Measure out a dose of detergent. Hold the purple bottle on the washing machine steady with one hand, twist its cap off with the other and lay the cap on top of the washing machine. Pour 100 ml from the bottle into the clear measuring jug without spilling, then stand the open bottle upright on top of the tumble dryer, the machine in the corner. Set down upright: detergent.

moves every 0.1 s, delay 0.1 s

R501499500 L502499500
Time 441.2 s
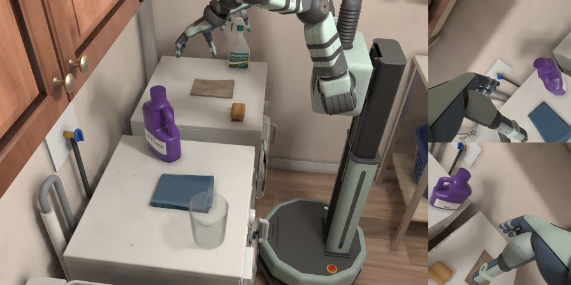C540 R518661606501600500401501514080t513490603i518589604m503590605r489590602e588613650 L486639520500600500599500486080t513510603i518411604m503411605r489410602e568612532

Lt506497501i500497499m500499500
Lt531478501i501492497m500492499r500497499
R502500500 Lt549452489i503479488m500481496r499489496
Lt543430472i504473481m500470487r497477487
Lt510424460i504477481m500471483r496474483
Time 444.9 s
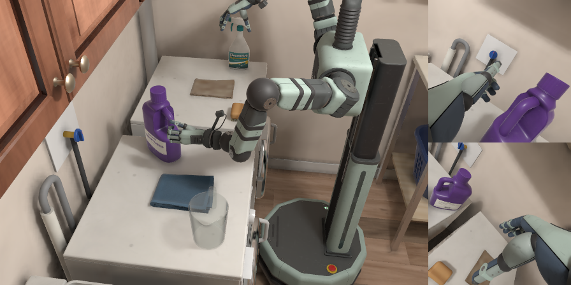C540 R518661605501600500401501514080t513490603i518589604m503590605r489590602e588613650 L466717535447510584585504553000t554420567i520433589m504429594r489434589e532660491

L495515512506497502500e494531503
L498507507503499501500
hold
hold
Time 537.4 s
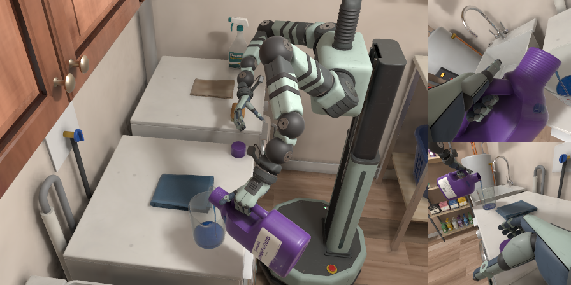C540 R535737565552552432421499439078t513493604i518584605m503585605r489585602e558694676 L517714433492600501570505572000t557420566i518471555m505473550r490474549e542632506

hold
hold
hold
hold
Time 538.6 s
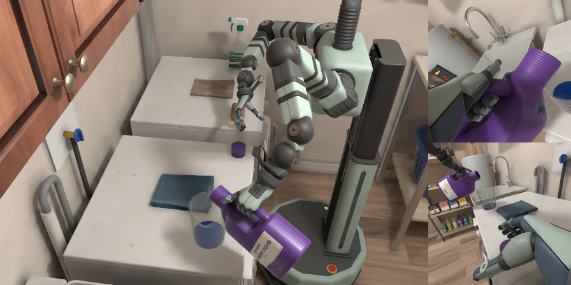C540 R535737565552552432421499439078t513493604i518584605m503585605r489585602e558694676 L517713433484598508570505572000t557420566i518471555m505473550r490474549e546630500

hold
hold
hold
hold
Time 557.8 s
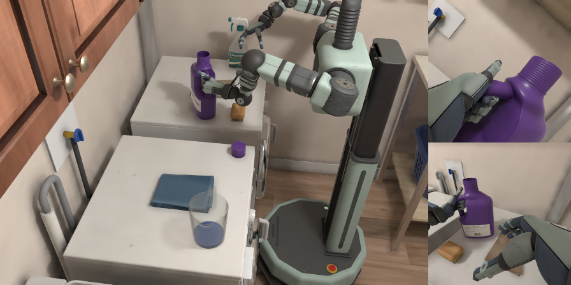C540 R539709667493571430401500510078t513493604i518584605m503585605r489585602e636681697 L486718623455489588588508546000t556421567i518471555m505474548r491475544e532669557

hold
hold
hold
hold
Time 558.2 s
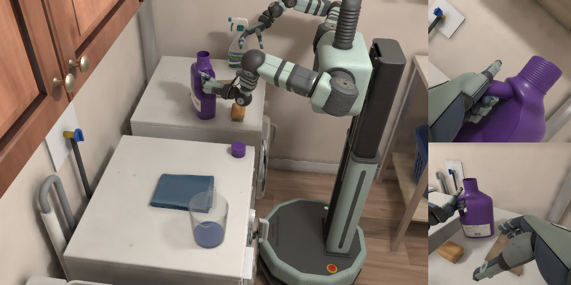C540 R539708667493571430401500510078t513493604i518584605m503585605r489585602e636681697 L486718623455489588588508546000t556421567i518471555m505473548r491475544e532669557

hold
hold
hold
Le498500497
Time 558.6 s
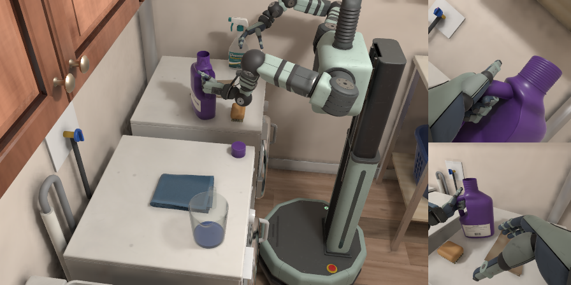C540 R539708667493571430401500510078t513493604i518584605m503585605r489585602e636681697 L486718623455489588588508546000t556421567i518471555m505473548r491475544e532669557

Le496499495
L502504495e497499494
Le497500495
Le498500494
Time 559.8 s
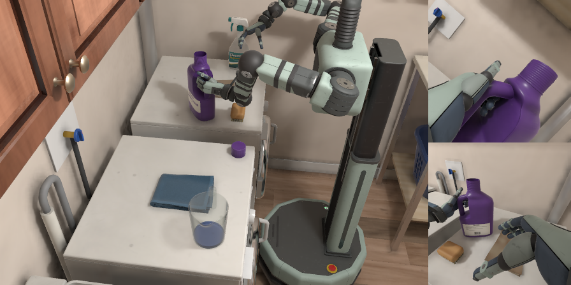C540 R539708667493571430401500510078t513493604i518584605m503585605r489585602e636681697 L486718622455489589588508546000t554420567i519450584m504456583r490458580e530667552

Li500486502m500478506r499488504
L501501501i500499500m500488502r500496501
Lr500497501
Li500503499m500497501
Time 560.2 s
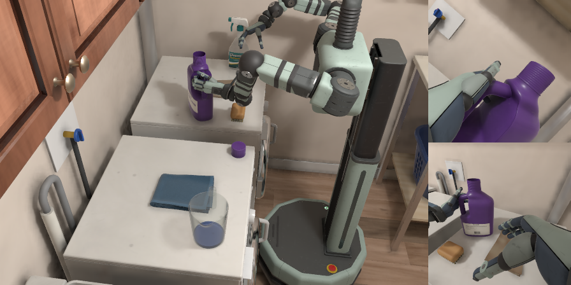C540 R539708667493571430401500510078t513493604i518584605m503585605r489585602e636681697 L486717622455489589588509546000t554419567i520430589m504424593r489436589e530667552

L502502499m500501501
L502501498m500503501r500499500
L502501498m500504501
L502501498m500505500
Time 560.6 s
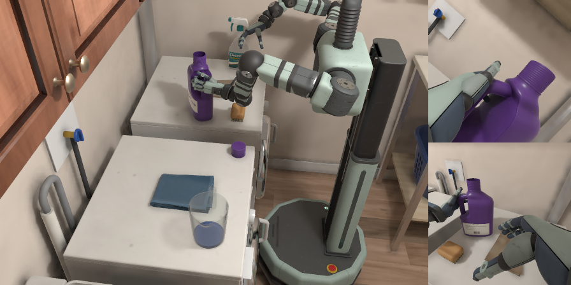C540 R539708667493571430401500510078t513493604i518584605m503585605r489585602e636681697 L486718622455489589588509546000t554419567i520432588m504423594r489434589e530667552

L502501498m500506500
L502500497m500506500
L502500496m500505500
L502500496m500504499
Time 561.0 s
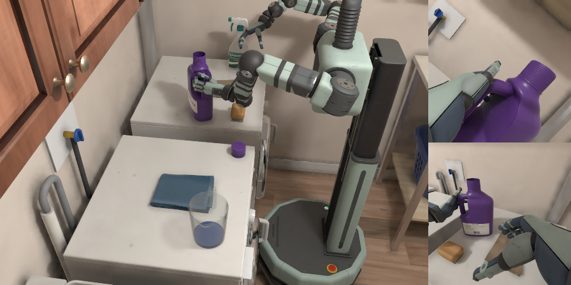C540 R539708667493571430401500510078t513493604i518584605m503585605r489585602e636681697 L487718621455489589588509546000t554419567i520432588m504429594r489434589e530667552

L502500495m500501499
L501500494m500499499
L501499492
L502499492m500499500
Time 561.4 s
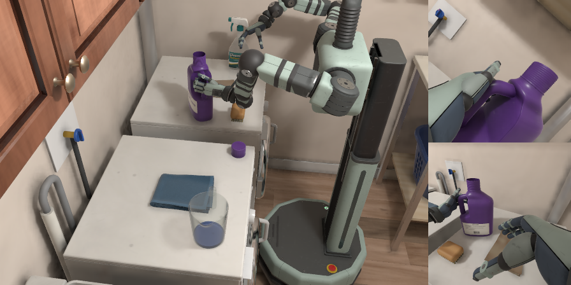C540 R539708667493571430401500510078t513493604i518584605m503585605r489585602e636681697 L487719619455490589589508546000t554419567i520432588m504430593r489434589e530666552

L503499492
L503500491
L503499490
L504499489
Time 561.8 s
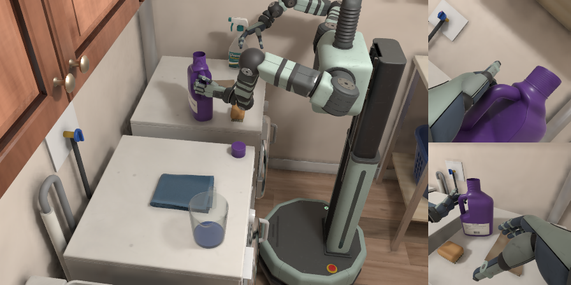C540 R539708667493571430401500510078t513493604i518584605m503585605r489585602e636681697 L488718616455489589589508546000t554419567i520432588m504430593r489434589e530665551

L505499487
L506499486
L508499484
L509498482
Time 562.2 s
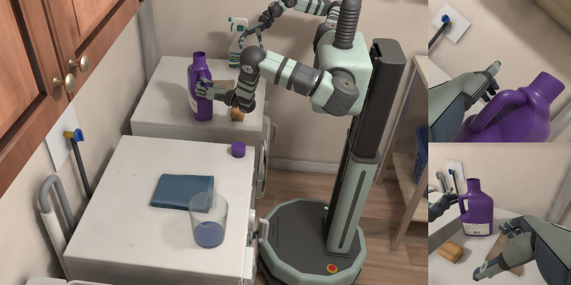C540 R539708667493571430401500510078t513493604i518584605m503585605r489585602e636681697 L490718611455490589589508546000t554419567i520432588m504430593r489434589e530662551

L510497478
L511495475
L511493470
L509491467
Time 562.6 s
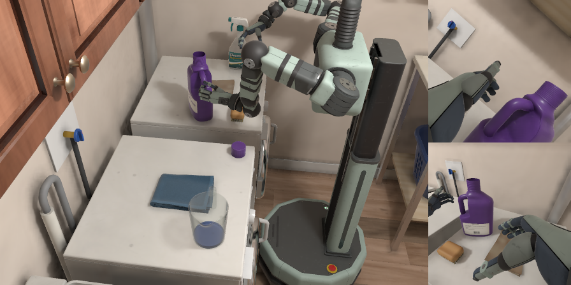C540 R539708667493571430401500510078t513493604i518584605m503585605r489585602e636681697 L494717602455490589589508546000t554419567i520432588m504430593r489434589e532658550

L506489468
L504489471
L502492479
L501494487
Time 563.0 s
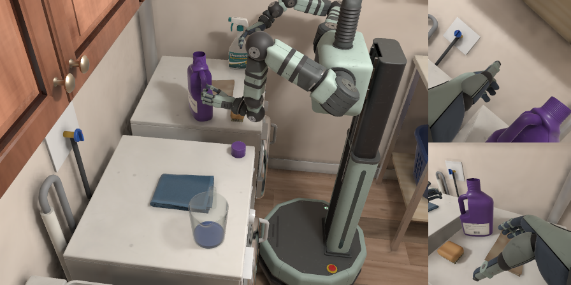C540 R539708667493571430401500510078t513493604i518584605m503585605r489585602e636681697 L496713589455490589589508546000t554419567i520432588m504430593r489434589e535651551

L501497493
L501499497
hold
hold
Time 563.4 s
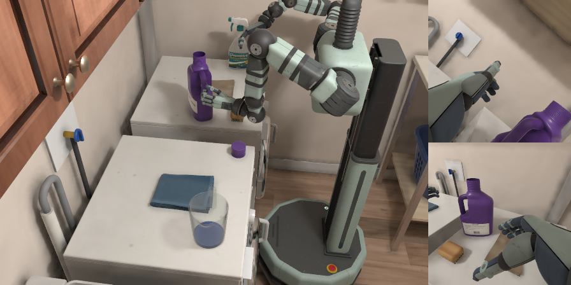C540 R539708667493571430401500510078t513493604i518584605m503585605r489585602e636681697 L496712587455490589589508546000t554419567i520432588m504430593r489434589e536649552

hold
hold
L500501498
L500502496
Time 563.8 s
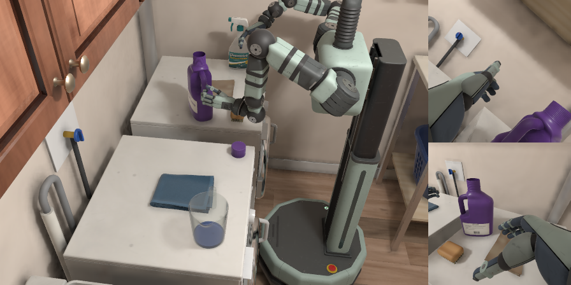C540 R539708667493571430401500510078t513493604i518584605m503585605r489585602e636681697 L496712587455489589588508546000t554419567i520432588m504430593r489434589e536649552

L500501496
hold
hold
hold
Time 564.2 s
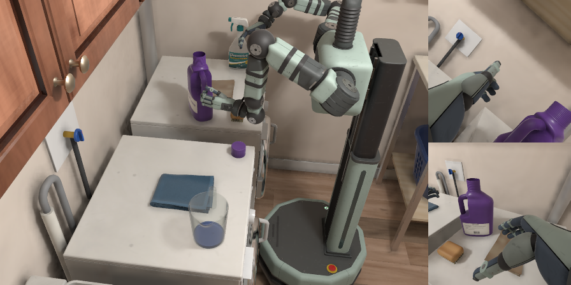C540 R539708667493571430401500510078t513493604i518584605m503585605r489585602e636681697 L495713586455490589588508546000t554419567i520432588m504430593r489434589e536649552

hold
hold
hold
hold
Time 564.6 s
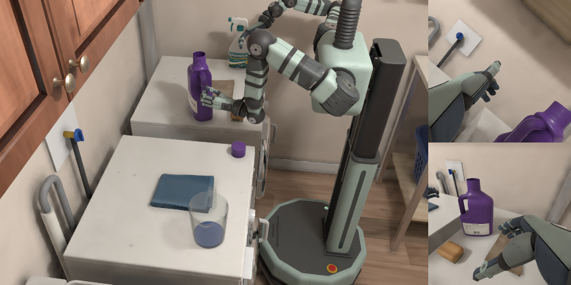C540 R539708667493571430401500510078t513493604i518584605m503585605r489585602e636681697 L495713586455490589588508546000t554419567i520432588m504430593r489434589e536649552

hold
hold
hold
hold
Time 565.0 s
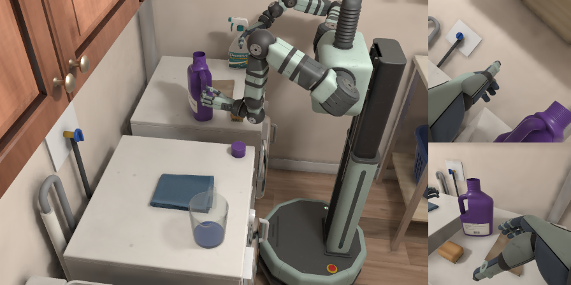C540 R539708667493571430401500510078t513493604i518584605m503585605r489585602e636681697 L495713586455490589588508546000t554419567i520432588m504430593r489434589e536649552

hold
hold
hold
hold
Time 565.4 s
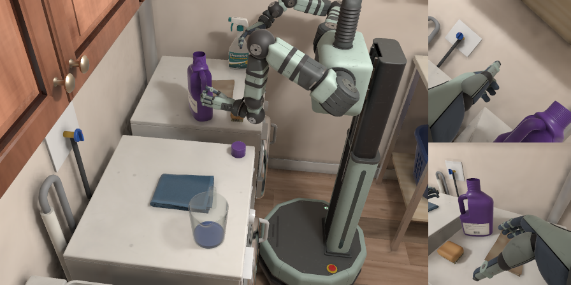C540 R539708667493571430401500510078t513493604i518584605m503585605r489585602e636681697 L495713586455490589588508546000t554419567i520432588m504430593r489434589e536649552

done
